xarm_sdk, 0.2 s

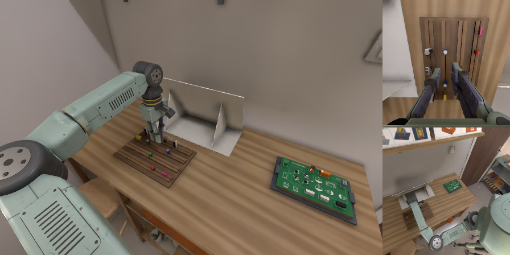R 742 136 105, 0 -1 -100, -86 50 0, 24. Base. Camera 242 1 540, 78 1 -62, 1 -100 0
arm.set_servo_cartesian([741.9, 136.1, 104.7, -179.7, -0.6, -120.3])
arm.set_gripper_position(168)
base.move(0.0, 0.0, 0.0)

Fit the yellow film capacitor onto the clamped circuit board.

arm.set_servo_cartesian([770.3, 183.4, 99.7, -179.6, 0.1, -120.7])
base.move(-0.1, -0.2, 0.0)
